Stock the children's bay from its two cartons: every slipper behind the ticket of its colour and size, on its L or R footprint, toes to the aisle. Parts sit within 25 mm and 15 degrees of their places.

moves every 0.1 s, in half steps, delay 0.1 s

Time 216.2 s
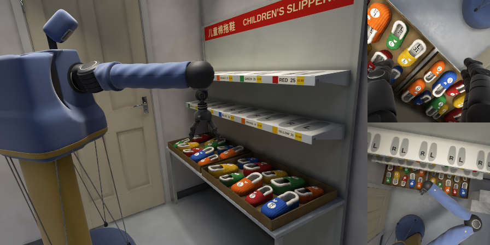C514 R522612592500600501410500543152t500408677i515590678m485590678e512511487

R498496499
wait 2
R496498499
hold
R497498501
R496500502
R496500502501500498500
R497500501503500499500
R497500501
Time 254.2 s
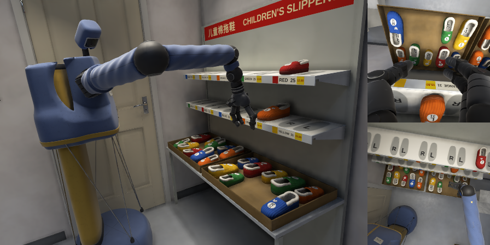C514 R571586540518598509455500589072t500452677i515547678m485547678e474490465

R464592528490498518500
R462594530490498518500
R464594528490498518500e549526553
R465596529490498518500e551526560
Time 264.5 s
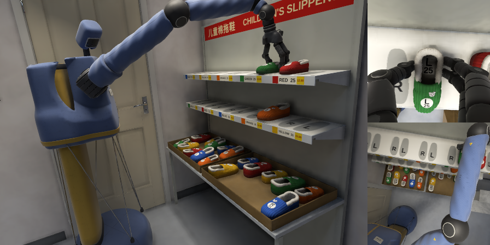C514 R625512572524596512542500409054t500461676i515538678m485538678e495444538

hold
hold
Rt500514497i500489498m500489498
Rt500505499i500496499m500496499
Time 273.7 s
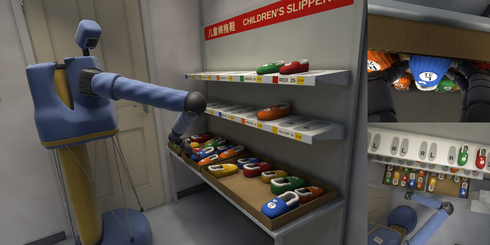C514 R510670652558574533450500587081t500448676i515551678m485551678e507548530

R499470502t500520498i500484499m500484499
R499448502
R499432502e500480483
R498424503e502476487
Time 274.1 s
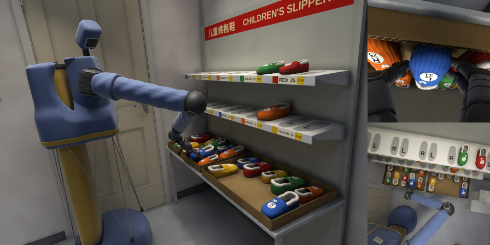C514 R510662652558574533450500587080t500448677i515551678m485550678e507546527

R499426502e502474494
R499440502
R499460502
R499480502
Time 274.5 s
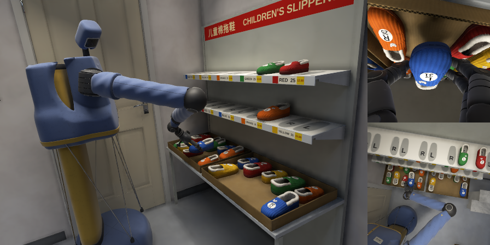C514 R510649652558574534450500587080t500448677i515551678m485550678e508541526

hold
R498496503
hold
R497494501
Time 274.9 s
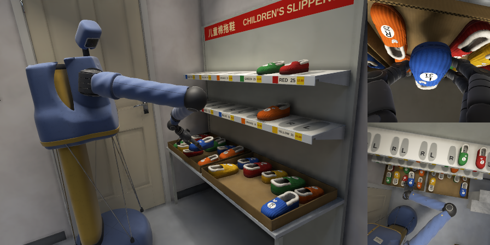C514 R510648652558575533450500587080t500448677i515551678m485550678e508541526

R500484493
R504470481500502500500
R509450465e494462459
R514432451
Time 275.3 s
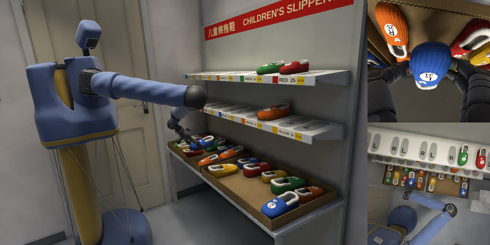C514 R511644649558575533451500587080t500448677i515551678m485550678e507537521

R514420444498502499500
R516416441498504499500
R519414440e480434430
R519414438500504500500
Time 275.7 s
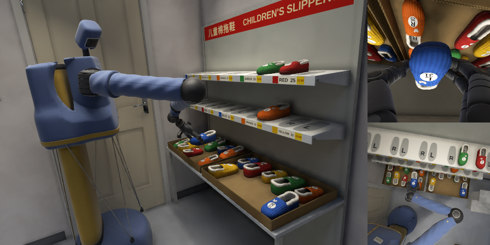C514 R515627636559574532452500588080t500448677i515551678m485550678e504524507

R518414439500504500500
R518414439
R519414440498504499500e458444423
R519414438e456446423
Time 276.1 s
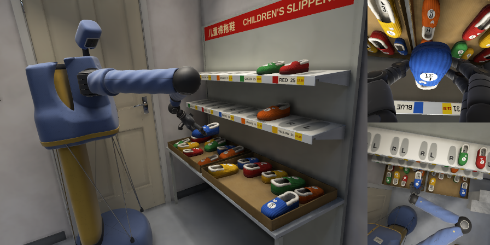C514 R519609622559574531453500588080t500448677i515551678m485550678e496512491

R519412440500504500500e451452423
R516416438500504500500e445464421
R519410440e441464423
R518414439498504499500e437470425
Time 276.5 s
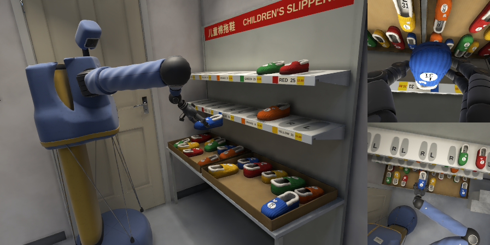C514 R523591608560574530455500589080t500448677i515551678m485550678e485502475

R521416442e437474430
R526418448
R541432465500502500500
R557452488500504500500
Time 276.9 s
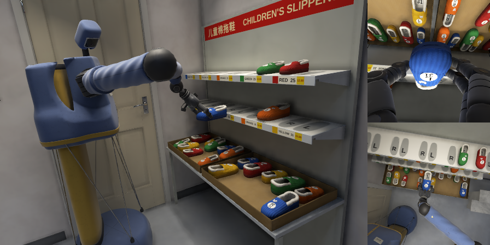C514 R529574596560574529456500590080t500448677i515551678m485550678e474497464

R576476516
R589494537e531496533
R593504545e536500539
R593504545e537502542
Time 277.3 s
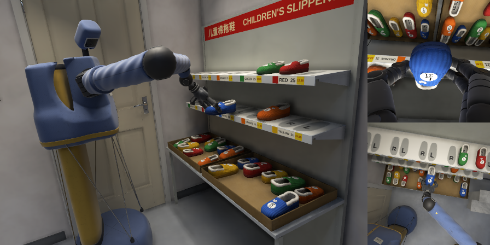C514 R546571600560575528458500591080t500448677i515551678m485550678e481495471

R591504544
R590504545
R592504546
R590504545e535508548
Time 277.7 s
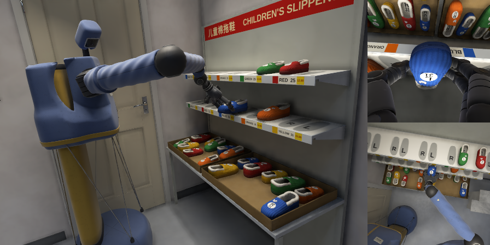C514 R567572609560575528458500591080t500448677i515551678m485550678e490496483

R576510538e528506541
R557512530
R535514519
R519512511
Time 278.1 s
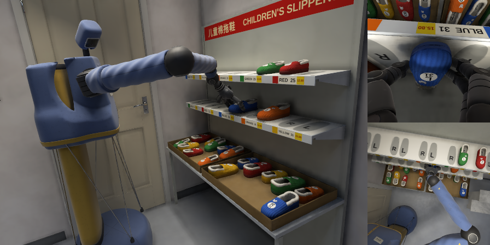C514 R582575617560575528458500591080t500448677i515551678m485550678e495497491

R507508505
hold
hold
Rt500510499i500492499m500492499
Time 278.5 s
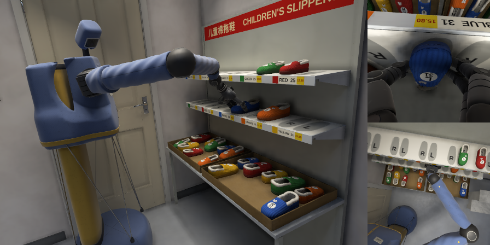C514 R584576617561574528458500591080t500448677i515551678m485550678e495498491

Rt500501500i500500501m500500501
Rt500499500i500502500m500502500
Rt500498500i500503500m500503500
Rt500498500
hold
R488494499t500498500m500501500
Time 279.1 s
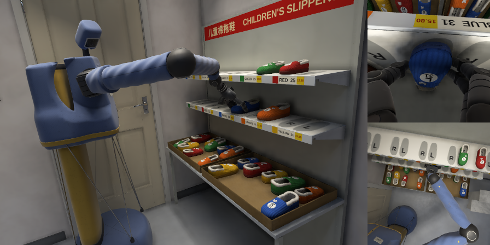C514 R585577617561574528458500591086t500445676i515554678m485554678e496498492

R476492493t500499500
R455492481
R434490472e473500457
R417488465e464496446
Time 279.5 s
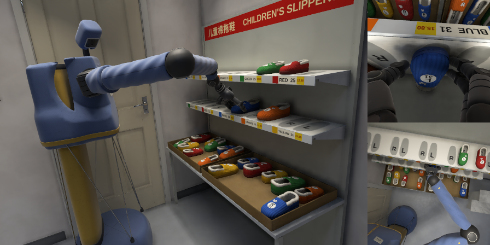C514 R578576614561574528458500591087t500444676i515554678m485554678e492498486

R410488462e461498444
R415500468499500502500e469504457
R429518483497500505500e484510477
R446546504496500509500e503510502
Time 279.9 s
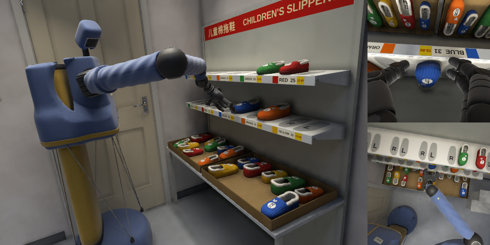C514 R560575607561574528458500591087t500444676i515554678m485554678e486498477

R462572523494502513500
R473584532493502514500
R475588536493502514500
R473590535493502514500e537530555
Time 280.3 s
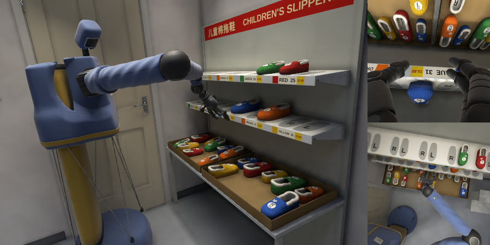C514 R553592611554581524459500591087t500444676i515554678m485554678e493502487

R473590535493502514500e535532555
R475590536494502515500e535532558
R475590536494502515500
R475590536493502514500
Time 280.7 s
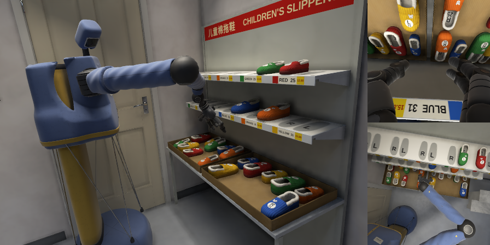C514 R548612619545587519460500592087t500444676i515554678m485554678e501508500

R477590537494502513500
R477590537495502514500e524546558
R475590536494500515500e522544559
R476586535493500514500e521544561
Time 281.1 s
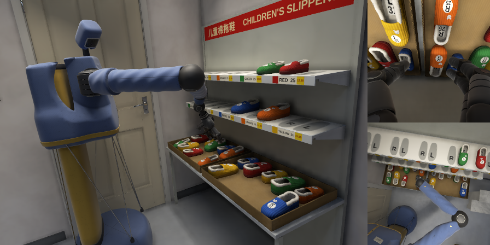C514 R543633627536592515462500592087t500444676i515554678m485554678e507518514

R477582533494502513500e517548560
R481566528496502509500e511540547
R485548519498502506500
R490524510499500504500
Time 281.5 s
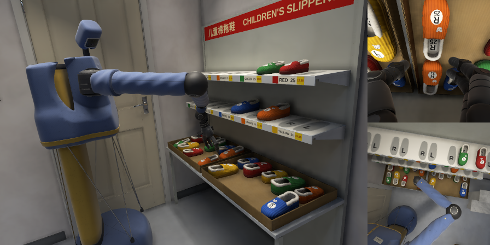C514 R539650633527596510462501593087t500444676i515554678m485554678e510526525

R495506504
hold
R499498502
hold
Rt500505500i500495500m500495500
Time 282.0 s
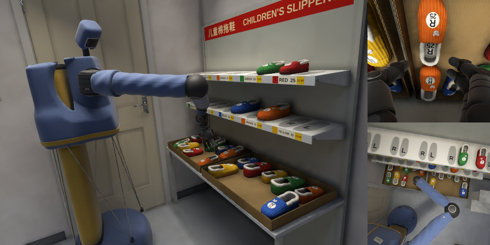C514 R538652634526596510462500593087t500444676i515554678m485554678e510527526

hold
Rt500501500i500499500m500500499
Rt500505500i500496500m500496500
R496504502t500501500i500499500m500499500
R495518504t500505500i500496500m500495500
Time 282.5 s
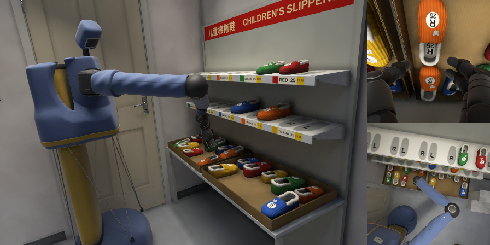C514 R538652634526596510462500593078t500449677i515550678m485550678e510527526

R494540505t500499500i500499500m500499500
R494558505t500499500
R495560504i500501500m500501500e498536513
R496548502
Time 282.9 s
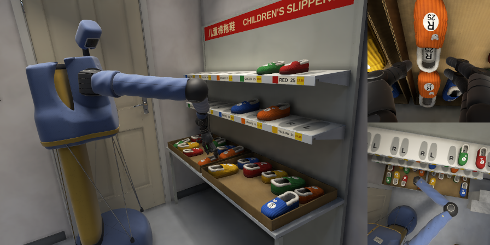C514 R537663635525596510462500593076t500450677i515548678m485548678e510534528

R497526501
hold
hold
R499496502
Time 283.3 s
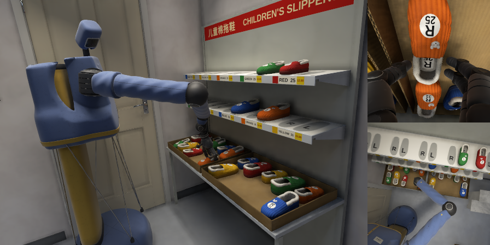C514 R537668635526596510462500593077t500449676i515549678m485548678e510536529

hold
Rt500508500i500492500m500492500
Rt500512500i500488500m500488500
Rt500512500i500488500m500488500
Rt500512500i500488500m500488500
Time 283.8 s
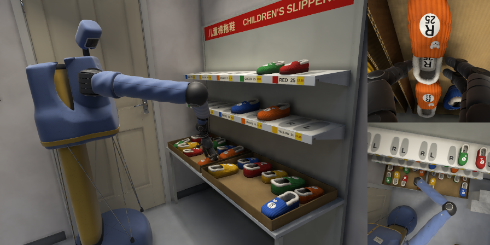C514 R537668635526596510462500593060t500458677i515541678m485540678e510536529

Rt500499500i500499500m500493500
Rt500506499i500495499m500496499
Rt500514496i500491497m500492497
Rt500521495i500487497m500489497
R499490502t500519495m500488497
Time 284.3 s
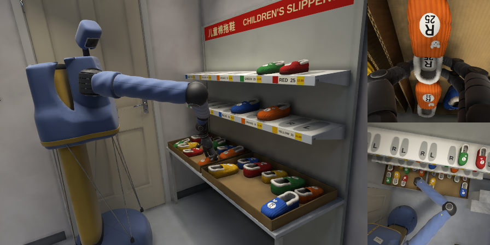C514 R537668635526596510462500593054t500460676i515538678m485537678e510536529

R499478502t500519495i500485497m500486497
R499458502
R497438501
R497426501e503458492
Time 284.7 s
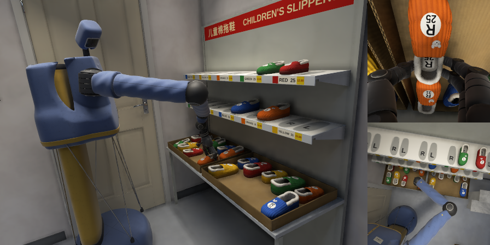C514 R537662635526596510462500593054t500461676i515538678m485537678e510532527

R499424502
R498434503
R499452502
R499470502
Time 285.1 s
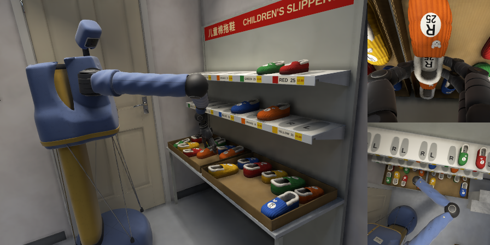C514 R537648635526596511462500593054t500461676i515538678m485537678e510524525

R499486502
hold
hold
hold
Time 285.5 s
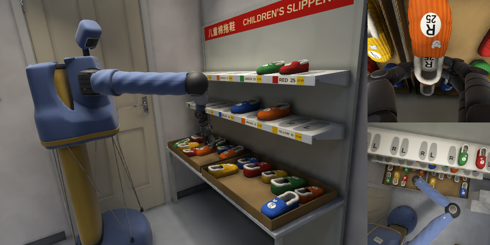C514 R537646635526596510462500593054t500461676i515538678m485537678e510523525

R498480499
R498458499
R501432498e500460490
R501410498e499448487
